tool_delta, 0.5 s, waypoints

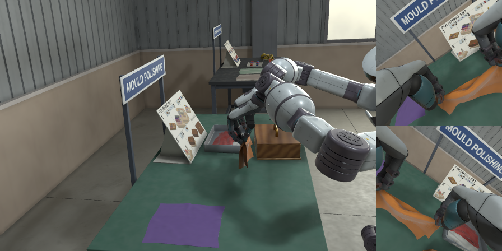R 226 534 1591, -1 100 1, -97 -1 23, 0, tips 19 50 154, 30 60 154, 5 60 154. L 181 534 1407, -1 100 1, 97 1 -22, 0, tips 20 -45 151, 31 -55 152, 6 -57 153. Base. Camera 733, -2 31 95, 100 6 0

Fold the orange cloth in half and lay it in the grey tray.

R422505501500500500500t505526490i499485493m501492496 L579496500500500500500t503484495i498510495m501504498 B500500500
